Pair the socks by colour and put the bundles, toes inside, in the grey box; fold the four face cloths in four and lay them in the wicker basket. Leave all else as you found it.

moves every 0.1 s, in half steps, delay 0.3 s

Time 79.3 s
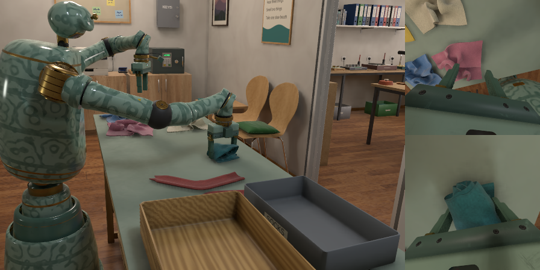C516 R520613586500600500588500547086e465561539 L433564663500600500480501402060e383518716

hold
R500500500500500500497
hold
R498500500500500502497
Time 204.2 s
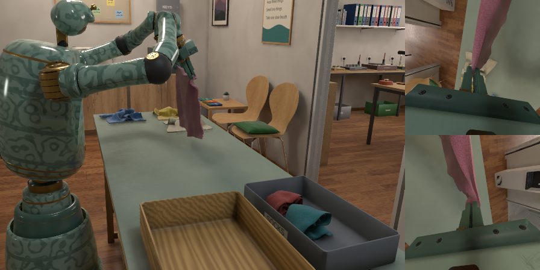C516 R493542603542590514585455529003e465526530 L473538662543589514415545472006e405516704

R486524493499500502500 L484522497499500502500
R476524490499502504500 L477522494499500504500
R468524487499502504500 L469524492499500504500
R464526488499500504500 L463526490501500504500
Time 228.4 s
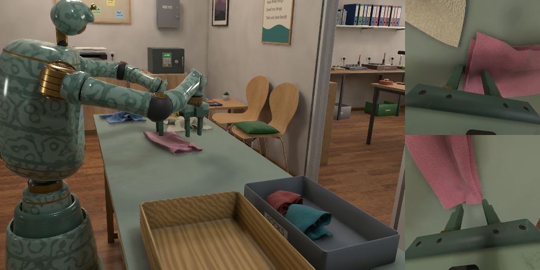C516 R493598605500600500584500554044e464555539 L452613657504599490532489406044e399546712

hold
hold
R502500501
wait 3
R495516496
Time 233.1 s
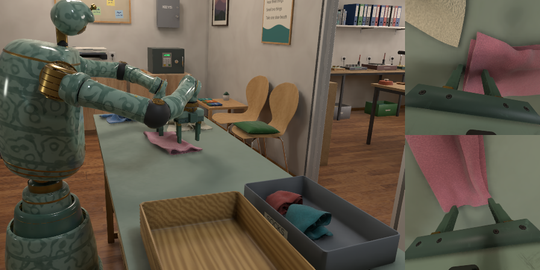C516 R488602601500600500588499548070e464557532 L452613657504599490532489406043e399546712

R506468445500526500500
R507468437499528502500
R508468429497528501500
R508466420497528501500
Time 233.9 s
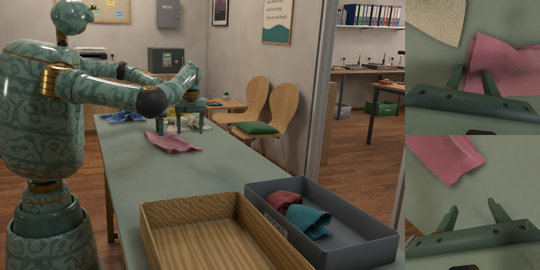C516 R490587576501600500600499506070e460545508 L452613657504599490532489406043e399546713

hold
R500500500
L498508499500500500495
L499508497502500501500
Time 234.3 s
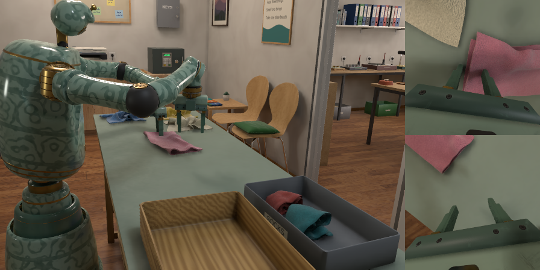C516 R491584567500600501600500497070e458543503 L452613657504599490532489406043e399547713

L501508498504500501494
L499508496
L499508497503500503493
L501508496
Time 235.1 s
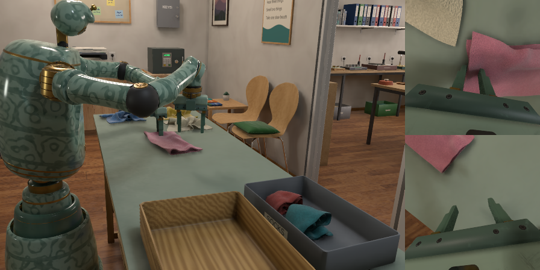C516 R491584567500600500600500498070e458543503 L453612655503600491532490406021e401546711

L499510496503500503495
L502510494
L502510494502500501495
L501510492502500501500
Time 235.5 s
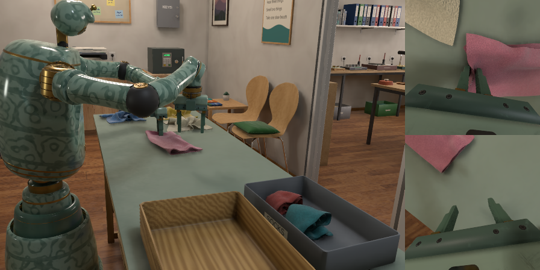C516 R491584567500600500600500498070e458543503 L453612654503600492532492406012e402546710

L499510491
L499510491501500503500
L499510491
hold
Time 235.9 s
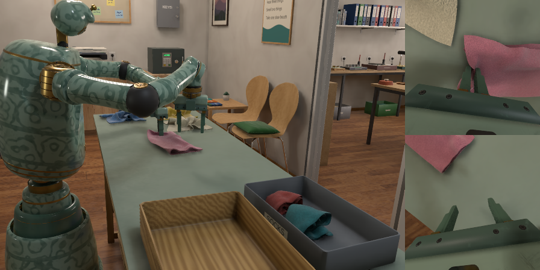C516 R491584567500600500600500498070e458543503 L454612653503600494532493405009e403545709

hold
hold
L499496491504500501500
L499480489506500502500
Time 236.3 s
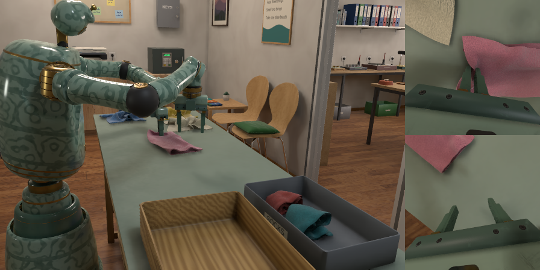C516 R491584567500600500600500498070e458543503 L454612653502600495532494405008e404545708

L502472488505498504500
L501466490504498501500
L503466491504498501500
L504466489506498502500
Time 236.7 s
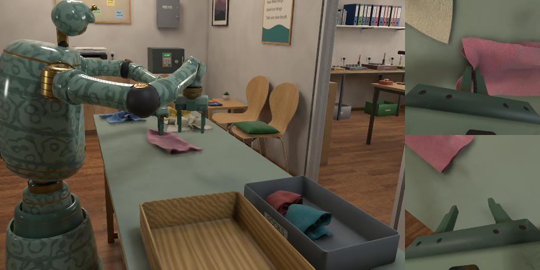C516 R491584566500600500600500497070e458543503 L454609651501600498532498405007e406542706

L505468487506496502500
L505470487506496502500
L505470485504496501500
L506470483504496501500
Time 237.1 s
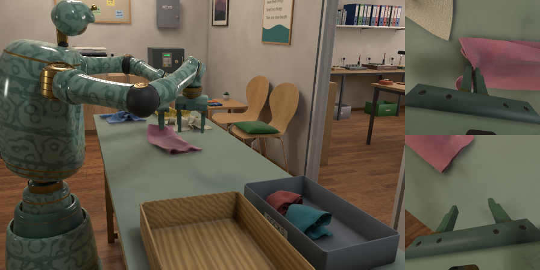C516 R491584567500600500600500498070e458543503 L455601649500600502534502406006e409536703

L506470481505496504500
L506472481505496504500
L504484489
L501494496
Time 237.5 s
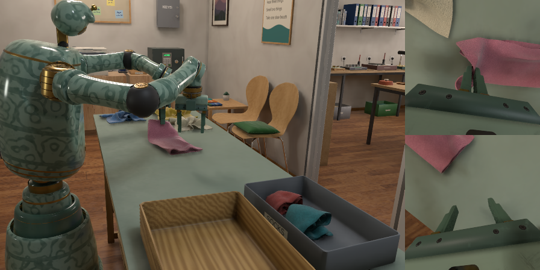C516 R491584567500600500600500498070e458543503 L456595645498600505537506407006e413530698

hold
hold
hold
hold
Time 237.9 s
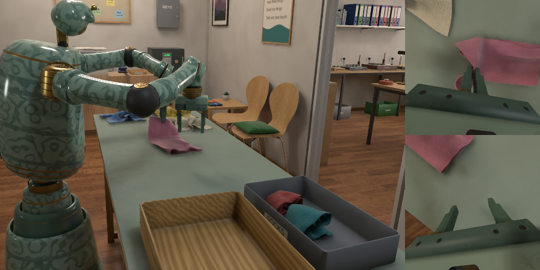C516 R491584567500600500600500498070e458543503 L457593643497600506538507408006e414528696

hold
L504488489506498502500
L510476476509496503500
L514474471511494504500
L513476473513494505500
L513478473511496504500
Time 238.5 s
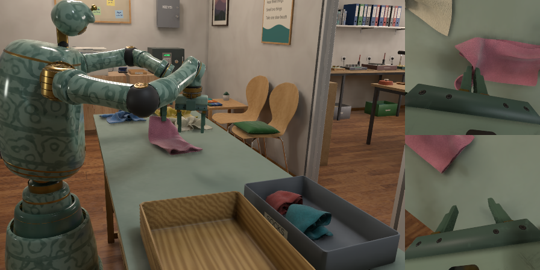C516 R491584567500600500600500498070e458543503 L458590641496599510539511408006e416525692

L513482473511496506500
L514486471511496506500
L514490471511496504500
L514494471511496504500
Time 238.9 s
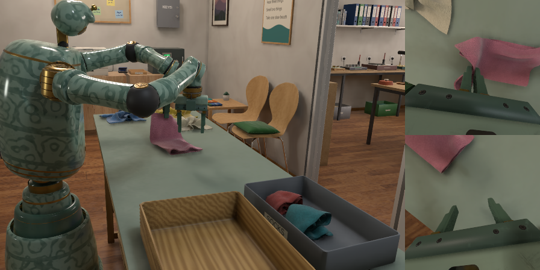C516 R491584567500600500600500498070e458543503 L462586635491598518542520411006e421520680

L516496472509496503500
L516500472508496503500
L516500472508496503500
L517502470508496503500
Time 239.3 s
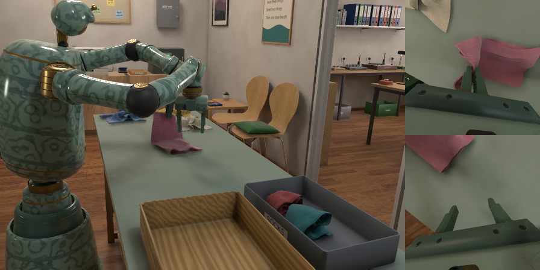C516 R491584567500600500600500498070e458543503 L465585629487596526543529415006e424519667

L517502470508496503500
L517504470507498504500e507532443
L519508470506498502500e507540443
L518510472506496502500e501540441
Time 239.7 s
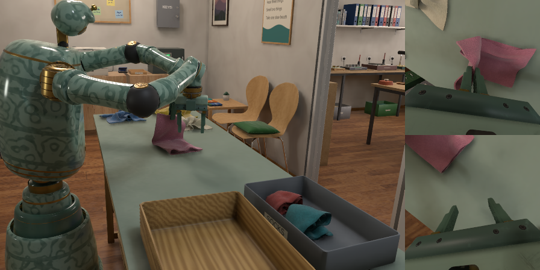C516 R491584567500600500600500498070e458543503 L469585622483594531545535418006e426521655

L513508473506498502500e502560444
L508510482506498502500e499570460
L506508496e496544480
hold
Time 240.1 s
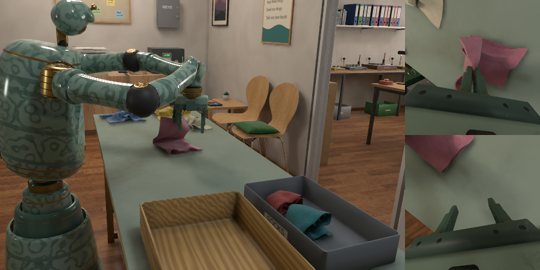C516 R491584567500600500600500498070e458543503 L473587615480592534545539420006e427532642

hold
hold
hold
hold
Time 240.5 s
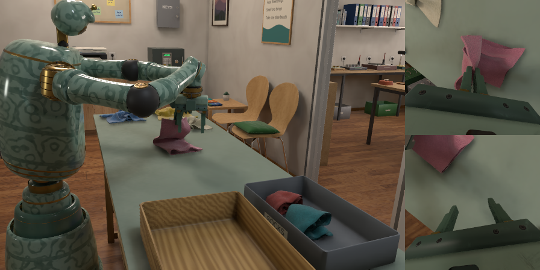C516 R491584567500600500600500498070e458543503 L474588615480591535546541421006e427537639

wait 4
L499500502 B500499500
L498500506 B500498500
L496498507 B500496500
L494498511 B500495500
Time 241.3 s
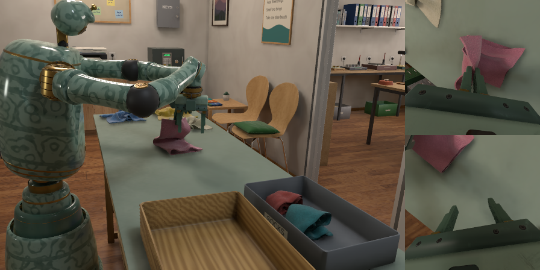C516 R491584567500600500600500498070e458543503 L474588615480591535546541421006e427537639

L495498513 B500494500
L495498515 B500492500
L492498516 B500491500
L492500516 B500490500
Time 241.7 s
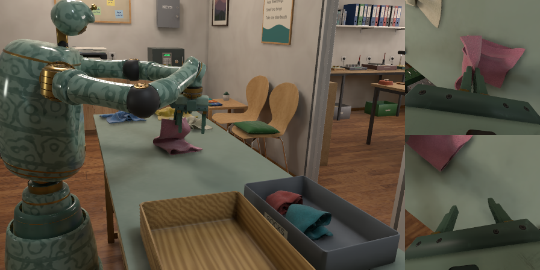C516 R492584564500600500600500498070e459543501 L474588615480591535546541421006e428537641

L493500521 B500489500
L490500524 B500488500
L490498524 B500487500
L491498526 B500487500
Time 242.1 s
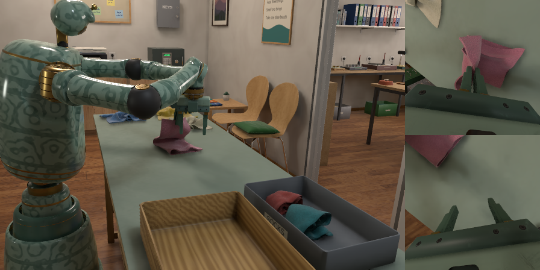C516 R493584560500600500600500498070e460543497 L474588615480591535546540421006e430536643

L490498528 B500486500
L488500530 B499485500
L488500528 B499485500
L488498530 B500484500
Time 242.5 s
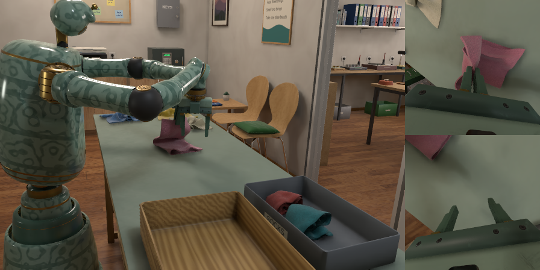C516 R495584555500600500600500497070e462543491 L474588616480591535546540421006e432535646

L489498532 B500483500
R500500500 L489498532e495504534 B500483500
L487498532 B500484500
L489500532 B500484500
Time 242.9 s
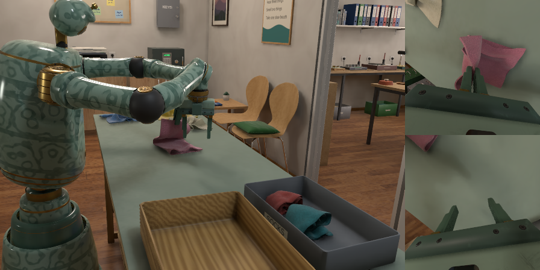C516 R497584548500600500600500498070e464543484 L474588616480591535546540421006e433535647

L489500532 B500483500
L488498530 B500483500
L488498530 B500484500
L489498532 B500485500
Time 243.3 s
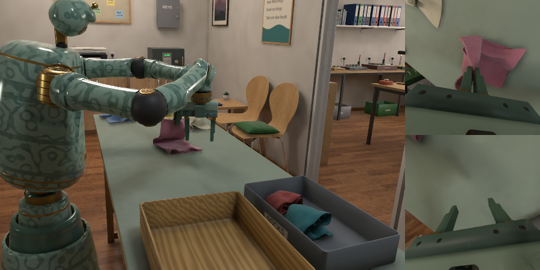C516 R500584541500600500600500498070e467543478 L474588616480591535546540421006e433535648

L489498532 B500485500
L488498528 B500485500
L490500524 B500485500
L490500524e490506522 B500486500
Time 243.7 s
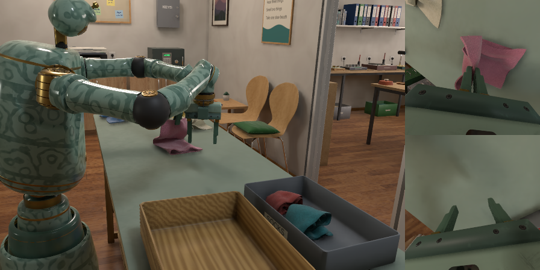C516 R502584535500600500600500498070e469543471 L474588616480591535546540421006e433534648

L492500525e490508522 B500488501
L492498523 B500489500
L491498520 B499489500
L492498516 B499490500
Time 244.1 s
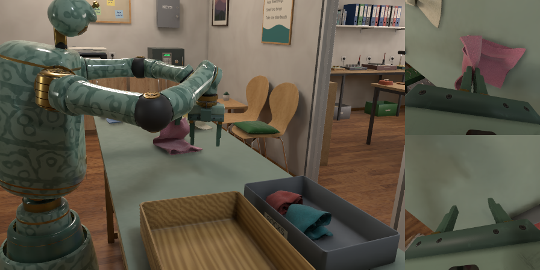C516 R504584529500600500600500498070e471543465 L474588616480591535546540421006e433535648

L493498514 B500492500
L495500515 B500493500
L495500513 B500494500
L495498509 B500495500
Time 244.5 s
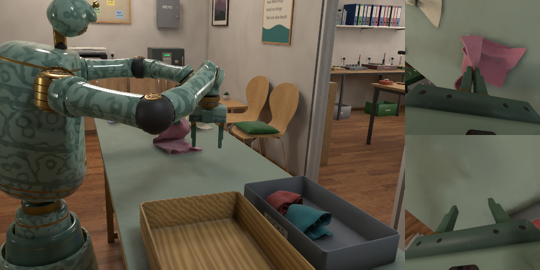C516 R505584525500600500600500498070e472543461 L473588615480591535546541421006e432535647

L496498507 B500496500
hold
L499498502
hold
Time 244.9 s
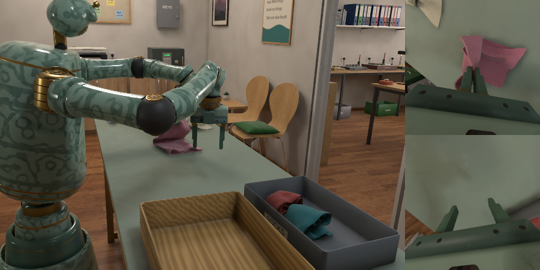C516 R506584523500600500600500498070e473543459 L473588616480591535546541421006e432535647

hold
hold
hold
hold
hold
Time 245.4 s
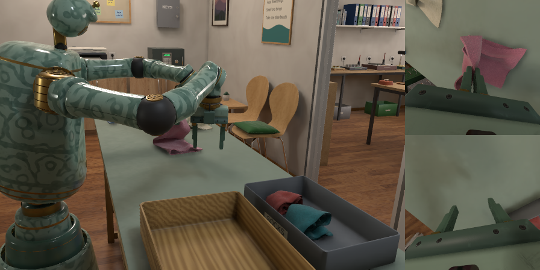C516 R506584523500600500600500498070e473543459 L473588616480591535546541421006e432535647

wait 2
L506504489504500501500
L514508477509500505500e521484458
L516510472511500506500e521478450
L515512474509500505500e519486450
L512514477509500505500
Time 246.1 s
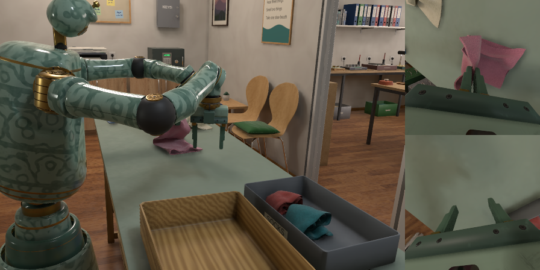C516 R506584523500600500600500498070e473543459 L475589614478590538545544422006e434534642

L512516477509500505500
L512516479509500505500
L511516480509500505500
L511518480509502503500
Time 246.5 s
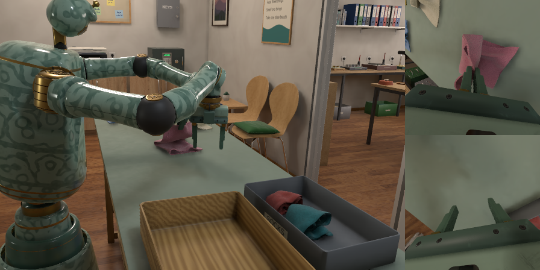C516 R506584523500600500600500498070e473543459 L478592608474586544544551426006e439533631

L508518482509502503500
L508520484507502504500
L507522486507502504500
L507524486508504503500
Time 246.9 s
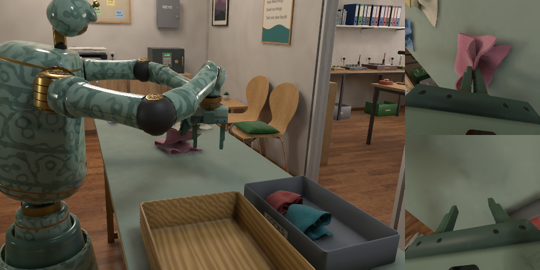C516 R506584523500600500600500498070e473543459 L481596604471581550541558430006e441536621

L506526487508504503500
L506528487508504503500
L504528489508502503500
L500516494
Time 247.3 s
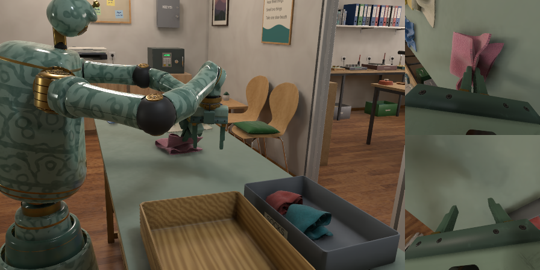C516 R506584523500600500600500498070e473543459 L483602601469578555538563432006e442541611

L501504498
L500500500500502500500
hold
hold
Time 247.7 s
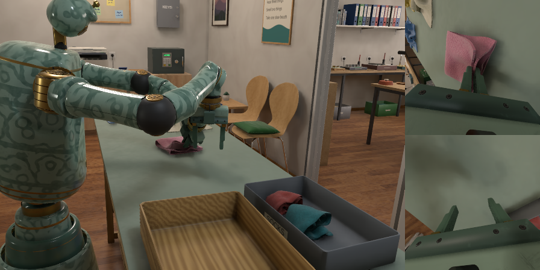C516 R506584523500600500600500498070e473543459 L483606599469575558536566434006e442546606

L500498500500500500503
L500496500500500500512
L501494498
L501490496500500500506
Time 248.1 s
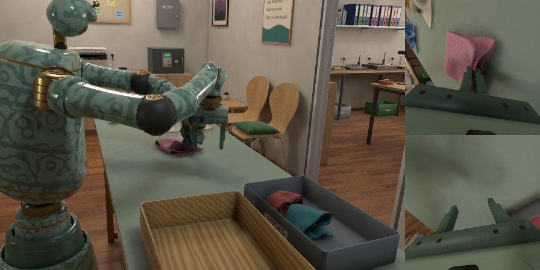C516 R506584523500600500600500498070e473543459 L483606599469575558535566434009e442546606

L500488494
L503488492500500500503
L506482489
L508476484500500500503
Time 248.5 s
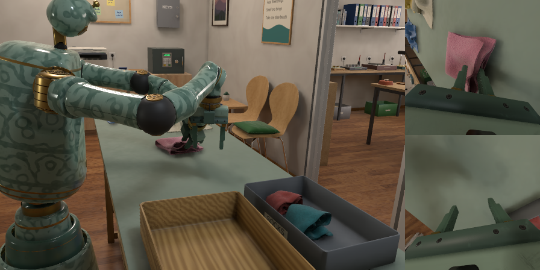C516 R506584523500600500600500498070e473543459 L484604598469575558535566434024e442545605

L509470480
L509470480
L505480487
hold
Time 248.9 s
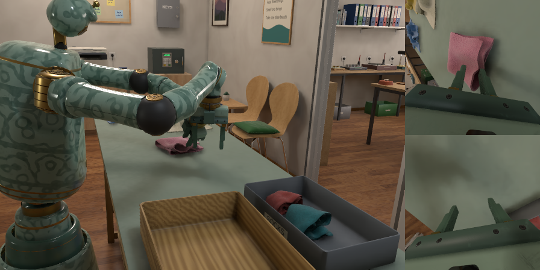C516 R506584523500600500600500498070e473543459 L486599595469575558535566434030e441543599

hold
hold
R497498503500506500497 L494480504487502494503
R495498509500514500494 L488460511475506487507
R494498519500518500500 L481452519469508485500e496448634
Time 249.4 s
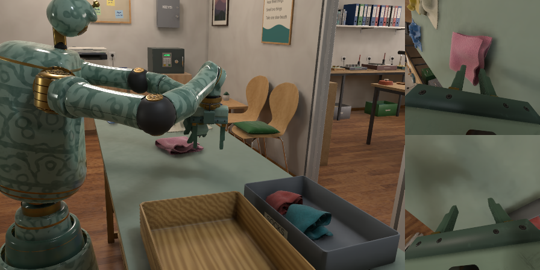C516 R506584523500600500600500498070e473543459 L486597593469575558535566434030e441542596

R493500521500516500496 L476454521467508485503e486468626
R492500523500516500500 L476458526469508485500e477480617
R488498530500518500500 L473464531472508488500e467490607
R483498538500520500500 L467468541477512494500e465498596
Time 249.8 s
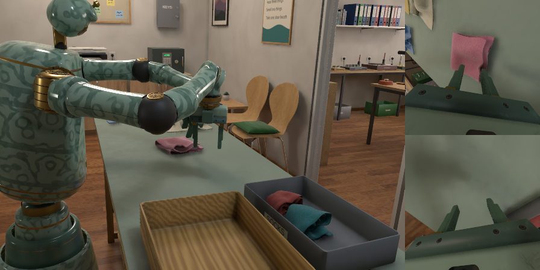C516 R505584525500600500599500488060e474542461 L483589596479587545537550421040e441532623

R479498548500520500500 L463470553482518498500
R475498561499520502500 L456472565484520499500
R469498572499522502497 L451472576484520497503
R465498579500522500500 L446476583486520497500
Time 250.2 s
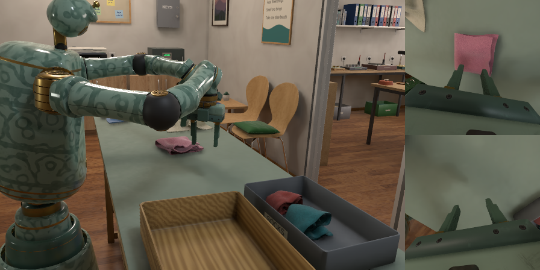C516 R502584533500600500596500474060e476541467 L477582604490595529532531410040e433531645

R463498584500522500500 L445478587485520499504
R464498587500522500500 L447482587485518499500
R464500587502522501500 L448488584486518497500
R465500583502520501500e504496575 L452494579488520498500
